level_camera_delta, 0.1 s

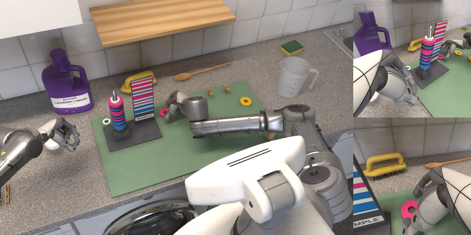R -18 1014 877, -57 82 9, 17 0 99, 36, tips 13 15 126, 16 87 128, 7 47 80, -11 44 71. L -292 870 607, 58 82 1, 1 0 -100, 0, tips 18 -43 122, 20 -56 123, 7 -47 73, -10 -44 65. Camera 1054, 2 77 64, 100 -3 0

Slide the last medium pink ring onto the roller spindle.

R500504500t500500500i500500500m500500500r500500500 L500500500500500500501t500499500i500502499m500500501r500500501
